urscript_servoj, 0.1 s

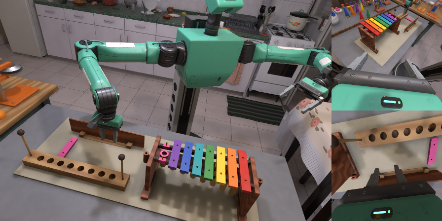R joints 75 96 -79 108 -90 86 40, 419 -591 169, 0 0 -100, -47 -88 0, 44. L joints 100 64 -89 109 136 -58 -49, 544 186 358, 6 -81 -59, -100 -7 0, 110. Torso joints 615. Base. Camera 1070 -603 811, -75 29 -60, 29 95 10
servoj([1.3084, 1.6697, -1.3728, 1.8852, -1.5702, 1.5025, 0.7028]) # right
rq_move(152) # right
servoj([1.7413, 1.1241, -1.5521, 1.9089, 2.3667, -1.0102, -0.8596]) # left
rq_move(0) # left
set_torso([0.615])
set_base([0.000, 0.000, 0.0000])

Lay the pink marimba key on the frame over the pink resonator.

servoj([1.3448, 1.7459, -1.4718, 1.8390, -1.5693, 1.4413, 0.5710]) # right
servoj([1.7422, 1.1234, -1.5519, 1.9079, 2.3668, -1.0112, -0.8586]) # left
set_base([0.000, 0.000, 0.0002])
